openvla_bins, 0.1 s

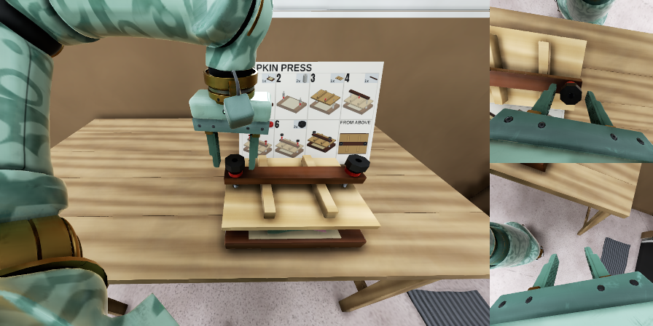R 393 231 52, -2 40 91, 86 -46 22, 50. L -20 -4 308, -1 75 66, -100 -6 5, 56. Base. Head 34 41. Camera 356, 0 -75 -66

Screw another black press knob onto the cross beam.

128 128 128 128 128 128 116 128 128 128 129 94 99 129 128 128 128 128 128
